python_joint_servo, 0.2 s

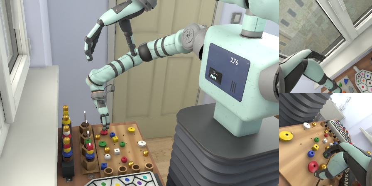R joints 22 63 -36 89 124 -76 -60, 387 -325 64, 0 0 -100, 3 100 0, 46, tips 13 10 104, 20 68 105, 5 69 105. L joints 124 57 -83 100 122 -98 100, 482 82 530, 0 0 -100, -100 0 0, 81, tips 13 10 103, 18 -89 104, 3 -90 105. Torso joints 312. Base. Camera 637 590 705, -36 -82 -45, -93 37 8
right.servo_j([0.382, 1.107, -0.623, 1.555, 2.167, -1.320, -1.045])
right.gripper.move(0.046)
right.move_thumb(0.013, 0.010, 0.104)
right.move_index(0.020, 0.068, 0.105)
right.move_middle(0.005, 0.069, 0.105)
left.servo_j([2.172, 1.000, -1.451, 1.741, 2.121, -1.717, 1.752])
left.gripper.move(0.081)
left.move_thumb(0.013, 0.010, 0.103)
left.move_index(0.018, -0.089, 0.104)
left.move_middle(0.003, -0.090, 0.105)
torso.move(0.312)
base.move(0.000, 0.000, 0.000)

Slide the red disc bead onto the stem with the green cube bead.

right.servo_j([0.369, 1.098, -0.623, 1.535, 2.161, -1.316, -1.069])
right.move_thumb(0.012, 0.010, 0.104)
